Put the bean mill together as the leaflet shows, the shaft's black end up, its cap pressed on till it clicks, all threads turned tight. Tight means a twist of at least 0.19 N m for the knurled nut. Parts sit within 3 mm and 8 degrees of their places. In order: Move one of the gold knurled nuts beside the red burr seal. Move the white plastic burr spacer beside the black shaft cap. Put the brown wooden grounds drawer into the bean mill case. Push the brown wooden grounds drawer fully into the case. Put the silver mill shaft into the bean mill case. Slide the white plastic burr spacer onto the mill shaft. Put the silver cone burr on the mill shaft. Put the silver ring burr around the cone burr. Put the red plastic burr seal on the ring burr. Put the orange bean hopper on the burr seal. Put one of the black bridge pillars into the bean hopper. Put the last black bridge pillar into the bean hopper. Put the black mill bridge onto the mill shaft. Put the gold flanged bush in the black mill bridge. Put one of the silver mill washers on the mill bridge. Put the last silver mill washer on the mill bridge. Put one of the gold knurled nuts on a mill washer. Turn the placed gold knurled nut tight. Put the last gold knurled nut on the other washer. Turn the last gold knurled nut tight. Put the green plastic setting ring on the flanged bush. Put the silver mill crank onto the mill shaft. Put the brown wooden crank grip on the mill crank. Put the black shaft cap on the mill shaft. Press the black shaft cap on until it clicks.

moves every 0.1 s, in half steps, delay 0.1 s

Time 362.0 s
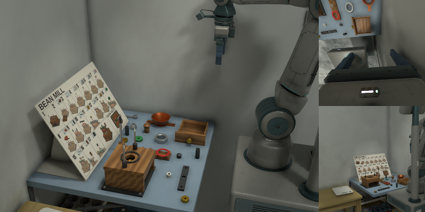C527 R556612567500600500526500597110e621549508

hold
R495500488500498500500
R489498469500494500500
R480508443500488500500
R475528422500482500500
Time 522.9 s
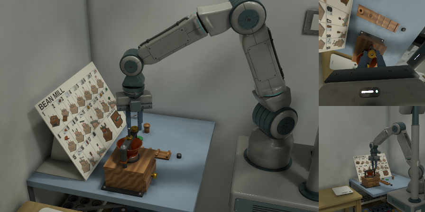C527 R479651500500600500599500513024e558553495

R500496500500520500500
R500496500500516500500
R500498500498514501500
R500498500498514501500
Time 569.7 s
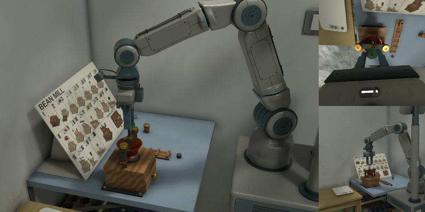C527 R476639487501600500513500599035e558553499

hold
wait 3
R498502501
hold
hold
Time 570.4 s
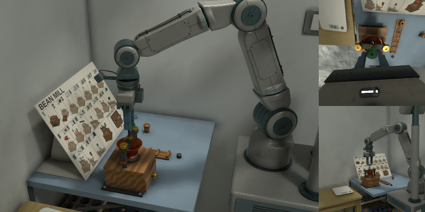C527 R476639488501600500513500599035e558553499

hold
hold
R500502500
R498504501498500501500
R498508501
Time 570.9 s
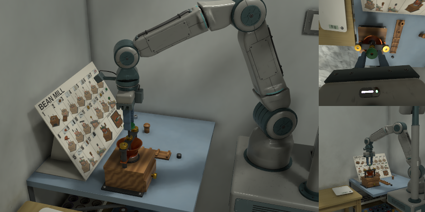C527 R476640488500600500513500599035e558553499

R498510501
R500512500
R500512500
R500510500
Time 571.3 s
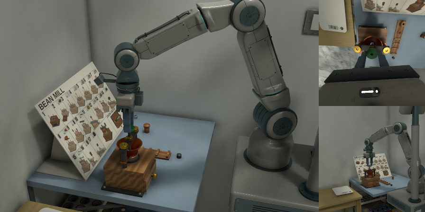C527 R475642488500600499513501599035e557553499

R500510500
R500510500
R501512502
R501512502
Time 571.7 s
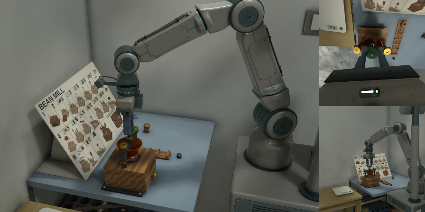C527 R475645488500600499513501599035e557553499

R500510500
R500510500
R500512500
R500512500
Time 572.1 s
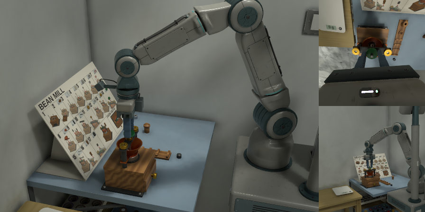C527 R476647488500600499513501599035e556554499

R500510500
R500508500
hold
hold
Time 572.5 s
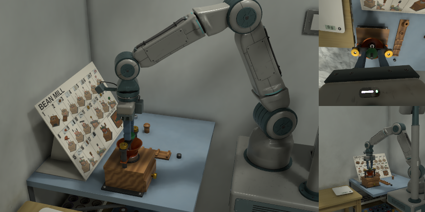C527 R475649488500600499513501599035e555554499

R500502500500500500510
R500502500500500500509
hold
hold
R501488502
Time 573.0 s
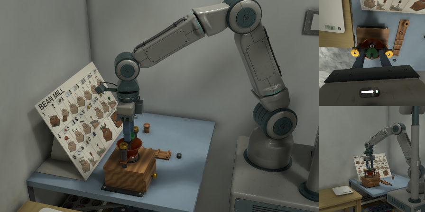C527 R475649488500600499513501599044e555554499

R500458500
R499438508499498498500
R501438528499490496500
R499458554499486493500
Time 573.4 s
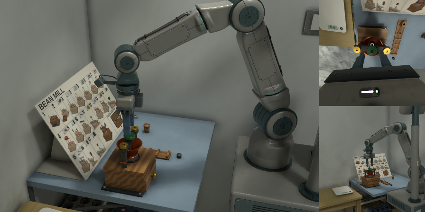C527 R476640489501600499511501599044e558553500

R498484584499486493500
R497508603500486494500
R496522609500486494500
R497530606500488494500
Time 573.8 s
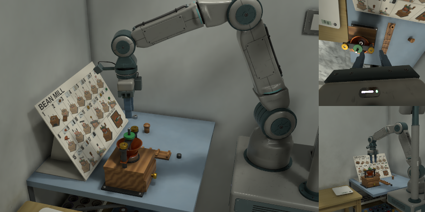C527 R475638511506600499499501600044e555554505

R497534606502490496500e470514523
R497538606502490496496e467518523
R497540603502490496500
R497542603502490496500
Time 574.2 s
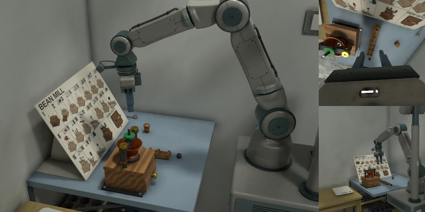C527 R475645530509600500492501600040e549557511

R497544603502492496500
R495546602502492496497
R495548602500490497500
R497548600500490497500
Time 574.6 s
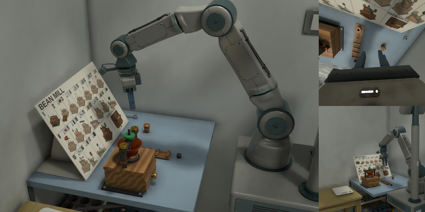C527 R474656555513599501484501599037e540564521

R498550599502490496500
R497552598502490496497
R496556596502490496500
R496558593503490497500
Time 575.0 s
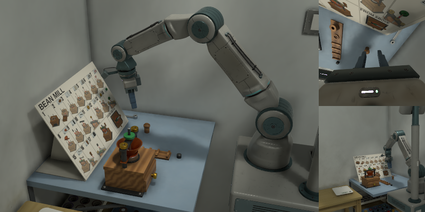C527 R474666574515599502478502598034e532574532

R496560588505488496500
R499556575503486495500
R500550552503488495500
R501536528502490496500
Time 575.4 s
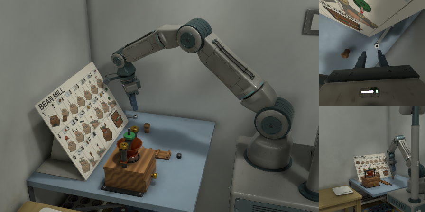C527 R473679591519598505469501595034e526585541

R499516511
hold
hold
hold
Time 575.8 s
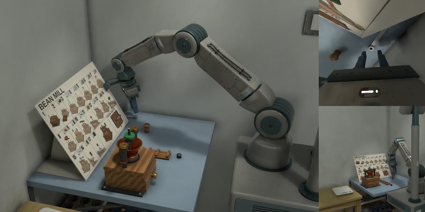C527 R473682594520598506466501594034e525587542

hold
R502518499
R503536497501502502500
R502538499
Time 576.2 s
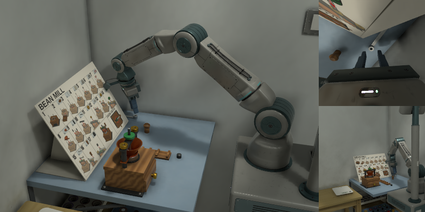C527 R473684594520598506466501594034e525588543

R500526500
R500516500
hold
hold
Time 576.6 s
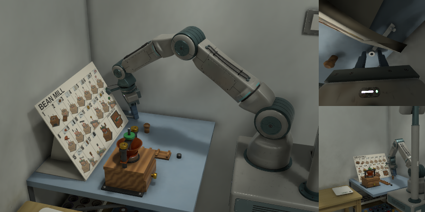C527 R473690593519598507467500594034e524589543

hold
R500498500500500500466
hold
hold
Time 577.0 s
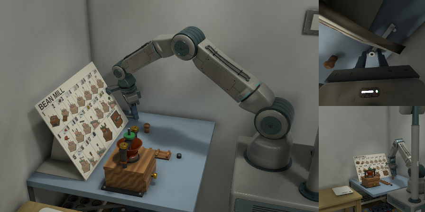C527 R473689593519598507467500594019e524589543

hold
R499480496500506500500
R501444489500516500500
R502416477500524500500
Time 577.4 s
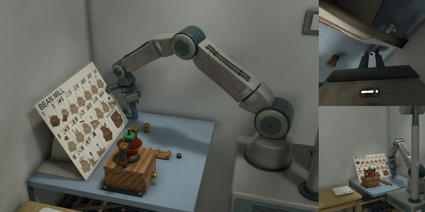C527 R473682592520598505474500597019e525587542

R503404463500530500500
R504406449500532500500
R503410436499532498500
R502416429499530498500
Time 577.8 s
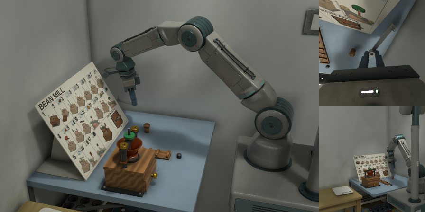C527 R474662580521598500498500600019e530577534

R503422424500530500500
R505428417500530500500
R504434412497528500500
R502440411497528500500
